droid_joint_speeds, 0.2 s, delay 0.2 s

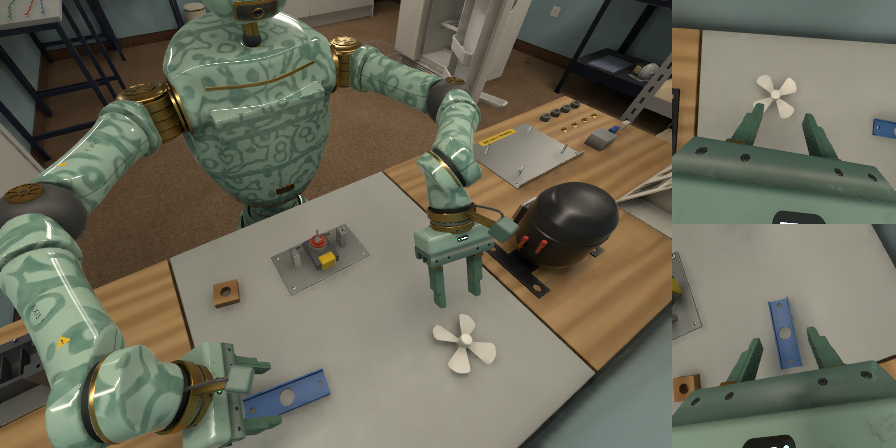R joints 110 40 -100 56 -79 88 -93, 670 -262 86, 12 52 -85, 98 -21 0, 63. L joints 104 17 -81 71 -140 88 16, 711 70 120, 53 -11 -84, -23 -97 -1, 55. Torso joints 226. Base. Camera 805 -225 577, -55 34 -76, 53 85 0

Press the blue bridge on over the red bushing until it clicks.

[-0.26, -0.04, 0.05, 0.01, 0.02, -0.27, 0.05, 0.48, -0.02, -0.04, 0.01, -0.15, 0.03, -0.07, -0.07, 0.50, 0.000, 0.000, 0.000, 0.00]
